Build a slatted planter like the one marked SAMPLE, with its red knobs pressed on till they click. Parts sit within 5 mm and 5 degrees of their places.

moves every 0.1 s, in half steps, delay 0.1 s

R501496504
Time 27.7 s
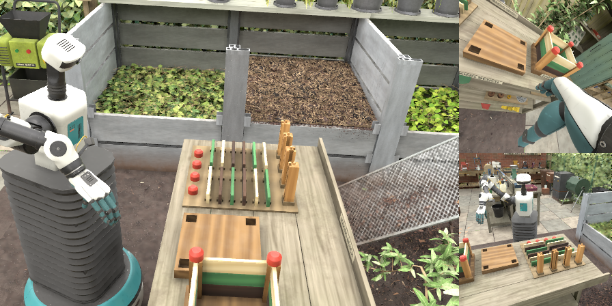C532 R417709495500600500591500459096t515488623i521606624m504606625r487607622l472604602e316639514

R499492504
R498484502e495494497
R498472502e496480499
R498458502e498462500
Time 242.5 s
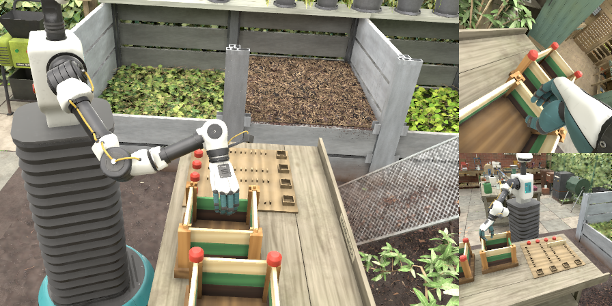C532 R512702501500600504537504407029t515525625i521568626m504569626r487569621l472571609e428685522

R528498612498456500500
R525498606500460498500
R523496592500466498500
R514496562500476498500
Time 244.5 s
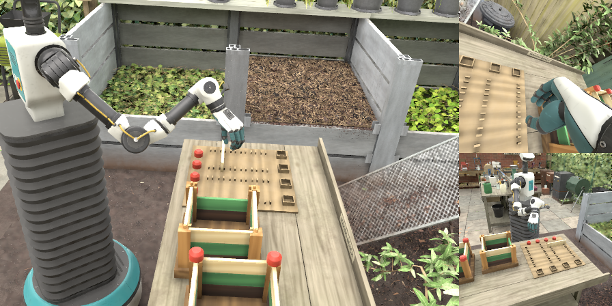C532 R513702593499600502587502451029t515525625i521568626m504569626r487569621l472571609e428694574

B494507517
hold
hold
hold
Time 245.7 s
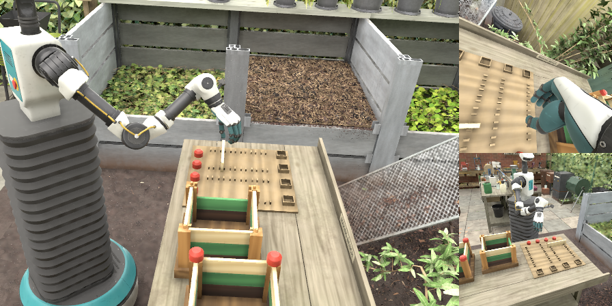C532 R512702601498600503589503455029t515525625i521568626m504569626r487569621l472571609e426694582

R491532554498480499500
R489554580498470499500
R490560591499468497500
R490566596499464497500
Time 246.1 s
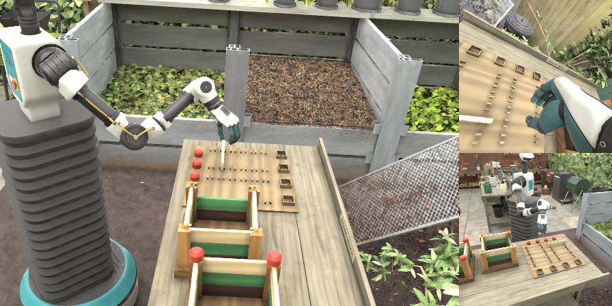C532 R510710611498600502595502469029t515525625i521568626m504569626r487569621l472571609e423698587

R490566596499464497500
R488566595498464499500
R488566595501464498500
R489566597501464498500
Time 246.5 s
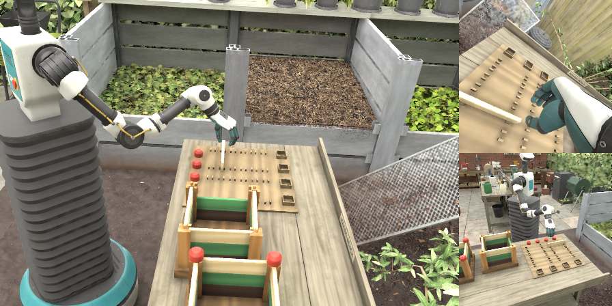C532 R509724630499600500600501492029t515525625i521568626m504569626r487569621l472571609e417703599

R490564591499466497500
R491562572499474497500
R493556546501482498500
R495534520
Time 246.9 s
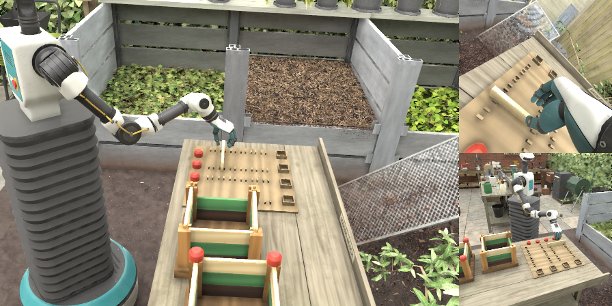C532 R507737646500600500599500513029t515525625i521568626m504569626r487569621l472571609e412705609

hold
R497498501500500500500
hold
hold
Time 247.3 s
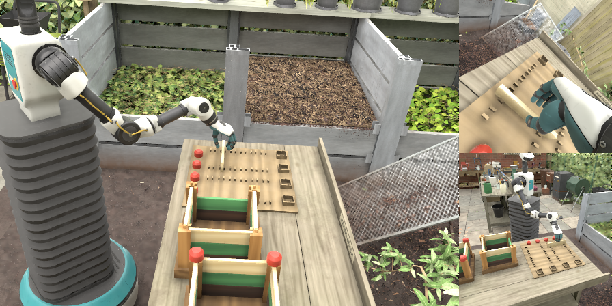C532 R507740648500600500599500515029t515525625i521568626m504569626r487569621l472571609e411705610

R497516501t500507500i500493500m500494500r500496500l500495500
R498536499
R496550498t500507499i500493499m500494499r500496500l501495500
R496542498t500506499i500493499m500494499r500496500l501495500
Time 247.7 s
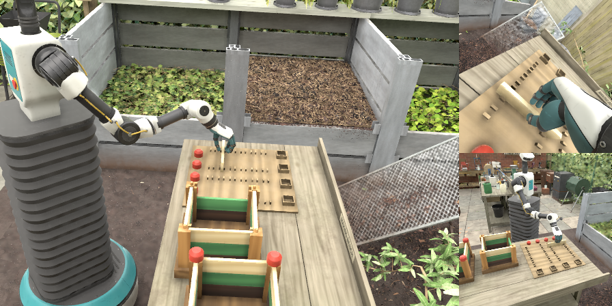C532 R507745648499600500599501515017t515531625i521562626m504564626r487565621l472567609e411705610

R496526500t500505500i500494500m500494500r500496500l500495500
Rt500499500i499500500r500496500l500495500
Ri500501500m500495500r500496500l500495500
R497498501i500501499m500494499r500496500l500495500
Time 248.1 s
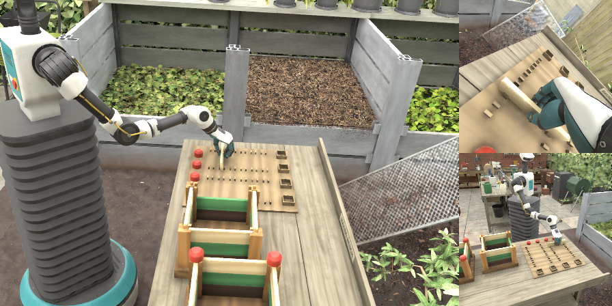C532 R507750648500600500599500515011t515532625i521559626m504557626r487561621l472560609e410706610

Rm500497500r500496500l500495500
Rt500506499i500496499m501500499r500493500l500496500
Rt501512497i500494499m501499499
Rt501515496i500492498m501497498
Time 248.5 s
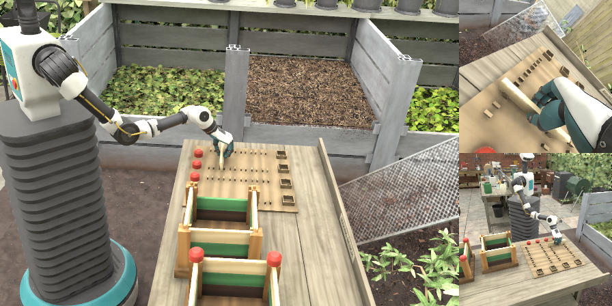C532 R507750648500600500599500515010t515533624i521559625m504556625r487554621l472555609e410706610

Rt501512496m500496498
R497490501t501512496i499492497m500495498r501498499l500499500
R497464501
R497430496
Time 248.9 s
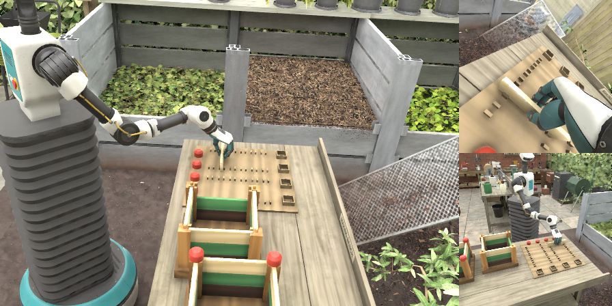C532 R507750648499600500599501515008t515534624i521558625m504556625r488553622l472554609e410706610

R498408472501510498500
R498406445500522500500
R499424419500534500500
R499440405500540500500
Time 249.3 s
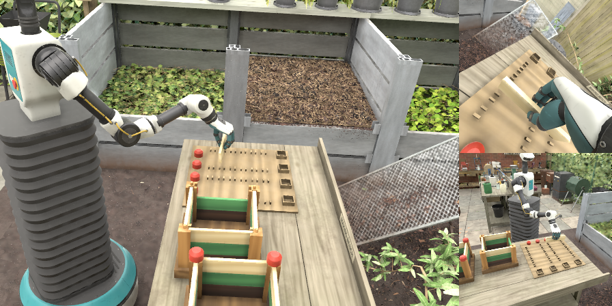C532 R507734641500600500600500506008t516534624i521558625m504555625r488552621l472553609e412706607

R498454398499542502500
R499452396499544502500
R499454396497544501500
R498454398498542499500
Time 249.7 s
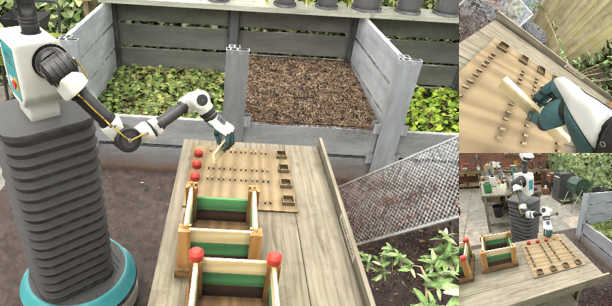C532 R508725621500600501597500478008t516534624i521558625m504555625r488552621l472553609e415705596

R498452398498542499500
R498454398500542500500
R499454396500544500500
R498454398500542500500
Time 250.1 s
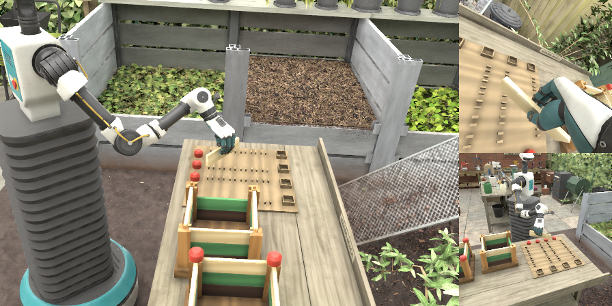C532 R508717601500600500587500451008t516534624i521558625m504555625r488552621l472553609e419702583

R498454398499542502500
R498452398499542502500
R498452398500544500500
R498452398498544499500
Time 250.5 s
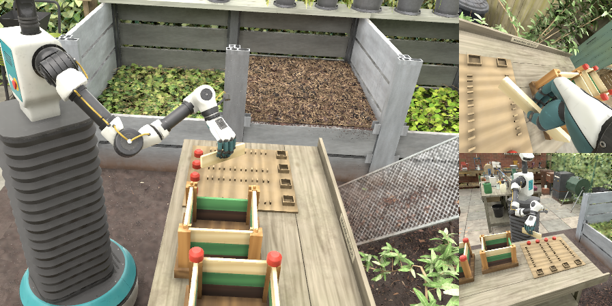C532 R508708581500600501570501428008t516534624i521558625m504555625r488552621l472553609e423694569

R498454398498542499500
R500454399499542502500
R499454396500542500500
R498454398500542500500
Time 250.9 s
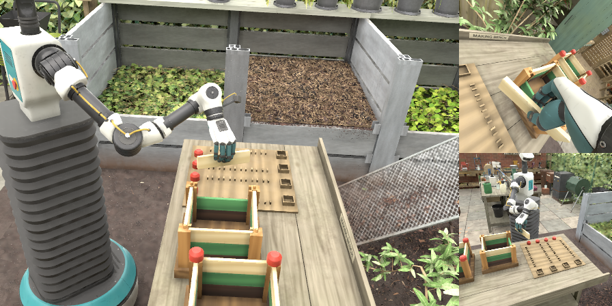C532 R509700561500600500546501411008t516534624i521558625m504555625r488552621l472553609e426684557

R498460398498542499500
R497472404499542502500
R497508431500530500500
R497540462498516499500
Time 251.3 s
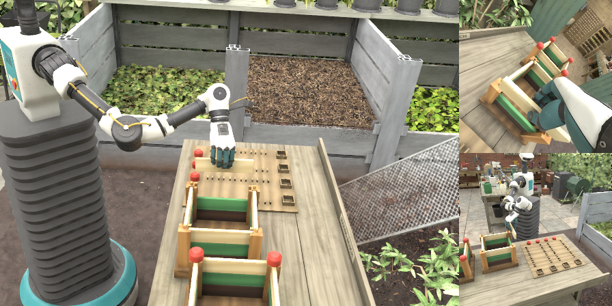C532 R509694541500600501519501402007t516534624i521558625m504555625r488552621l472553609e428674551

R496540489
R496518498
R496498503500500500500
R496496503
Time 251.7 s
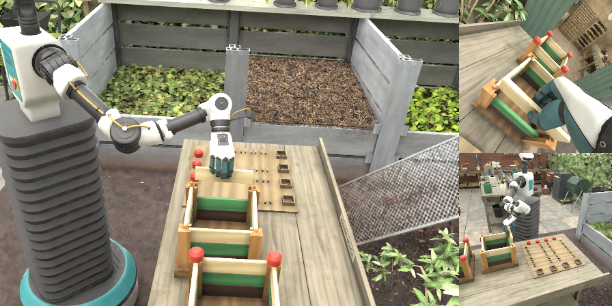C532 R509701538500600500515500401008t516534624i521558625m504555625r488552621l472553609e427675549

hold
Rt499512496r500499500
R496498498503498499500
R495502497506496496500
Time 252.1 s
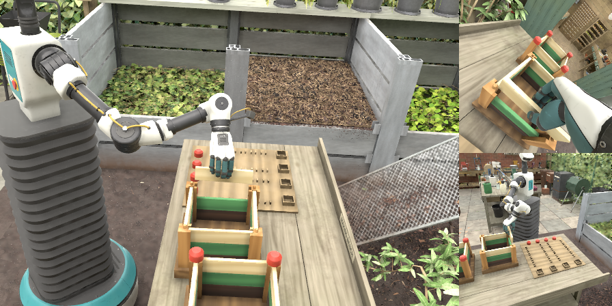C532 R509701538500600500515500401008t515534624i521558625m504555625r488553622l472553609e427675550

R493506496508496497500
R494510499
R495514502
R496514503
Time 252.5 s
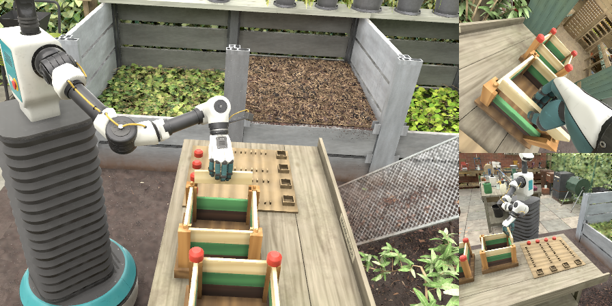C532 R508703538501600504517504402008t515534624i521558625m504555625r488553622l472553609e425672544

R498516504
R497516501
R497518501
R496518500
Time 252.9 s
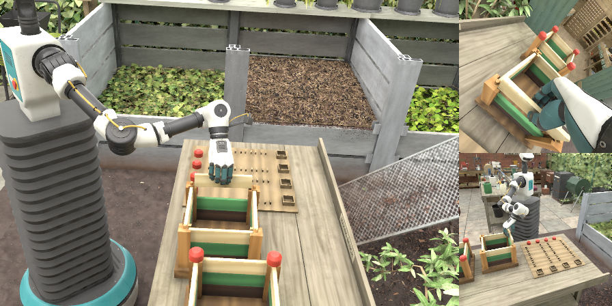C532 R508707538501600504517504402008t515534624i521558625m504555625r488553622l472553609e424673545

R496514503t501511497m500496499r500498499
hold
hold
hold
